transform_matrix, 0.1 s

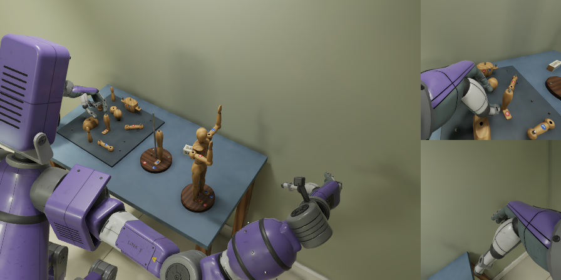R 311 -695 359, 67 47 -57, 57 -82 0, 96, tips 15 -12 123, 21 106 124, 4 106 125, -13 107 122. L 596 109 82, -20 -55 -81, -94 34 0, 20, tips 15 -23 124, 16 -71 125, 6 -44 74, -10 -40 66. Base. Camera -340 -616 1094, 68 19 -71, 33 -94 6
right matrix: 0.472 0.569 0.673 0.311 0.325 -0.822 0.468 -0.695 0.819 -0.002 -0.573 0.359; gripper: 0.096; thumb: 0.015 -0.012 0.123; index: 0.021 0.106 0.124; middle: 0.004 0.106 0.125; ring: -0.013 0.107 0.122
left matrix: -0.272 -0.942 -0.198 0.596 -0.761 0.336 -0.555 0.109 0.589 0.000 -0.808 0.082; gripper: 0.020; thumb: 0.015 -0.023 0.124; index: 0.016 -0.071 0.125; middle: 0.006 -0.044 0.074; ring: -0.010 -0.040 0.066
base: 0.000 0.000 0.000

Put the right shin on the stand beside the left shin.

right matrix: 0.473 0.569 0.673 0.311 0.325 -0.822 0.467 -0.695 0.819 -0.002 -0.574 0.359
left matrix: -0.272 -0.942 -0.198 0.590 -0.761 0.337 -0.554 0.093 0.589 0.000 -0.808 0.073; thumb: 0.015 -0.022 0.124; index: 0.015 -0.071 0.125; middle: 0.006 -0.044 0.073
